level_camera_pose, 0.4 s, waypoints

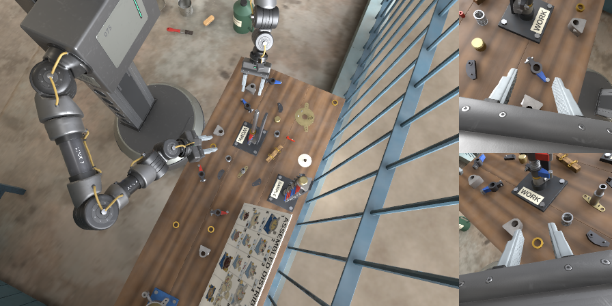R -74 1179 349, 71 64 30, 39 1 -92, 41. L 89 1174 577, -15 78 -61, -97 1 25, 58. Base. Camera 2016, 0 97 25, 100 0 0
R482795337571564530539501408041 L522793394485578439403501525058 B500500500

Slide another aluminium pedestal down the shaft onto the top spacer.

R482799339570564531540500408041 L524799406470582451415500553058
